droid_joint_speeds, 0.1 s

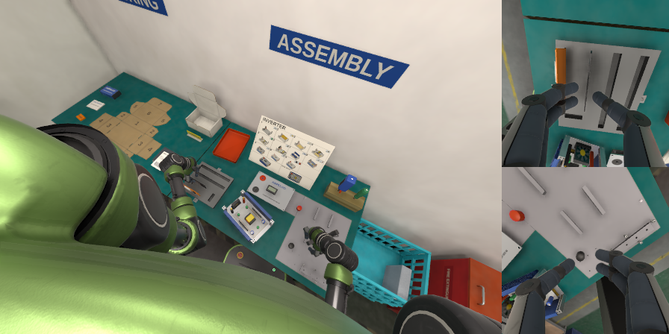R joints 3 -36 120 33 -59 122, 283 -180 149, 1 0 -100, -73 -69 0, 30, tips 0 -24 145, 12 23 146, -12 23 147. L joints 46 0 86 32 -67 117, 395 477 100, -7 0 -100, 98 -16 -7, 20, tips 0 19 145, 12 -19 147, -12 -18 147. Torso joints 810. Base. Camera 93 25 1015, 45 18 -87, 36 -93 0

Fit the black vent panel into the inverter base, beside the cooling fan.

[0.00, 0.00, 0.00, 0.00, 0.00, 0.00, 0.76, 0.000, 0.000, 0.000, 0.000, 0.000, 0.000, 0.000, 0.000, 0.000, 0.00, 0.00, 0.00, 0.00, 0.00, 0.00, 0.84, 0.000, 0.000, 0.000, 0.000, 0.000, 0.000, 0.000, 0.000, 0.000, 0.000, 0.000, 0.000, 0.00]
